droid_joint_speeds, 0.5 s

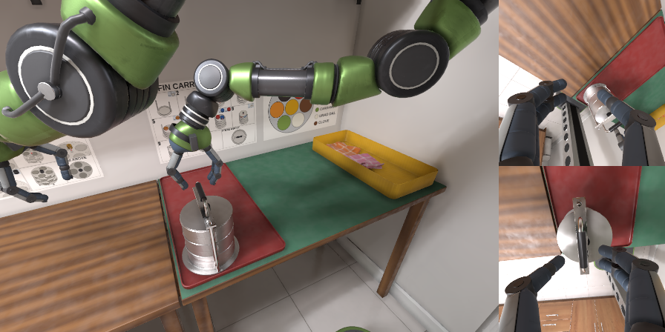R joints -56 33 58 24 -59 140, 407 336 258, 0 0 -100, -1 -100 0, 50, tips 0 -34 145, 12 32 146, -12 33 147. L joints 58 38 53 53 -109 83, 464 634 303, 9 -24 -97, 63 -74 25, 45, tips 0 32 146, 12 -30 147, -12 -30 147. Torso joints 842. Base. Camera -85 400 570, 80 -33 -50, -40 -92 -4

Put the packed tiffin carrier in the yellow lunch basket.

[0.00, 0.01, -0.17, 0.03, 0.15, -0.06, 0.61, 0.000, 0.000, 0.000, 0.000, 0.000, 0.000, 0.000, 0.000, 0.000, 0.00, 0.00, 0.00, 0.00, 0.00, 0.00, 0.64, 0.000, 0.000, 0.000, 0.000, 0.000, 0.000, 0.000, 0.000, 0.000, 0.000, 0.000, 0.000, 0.000]
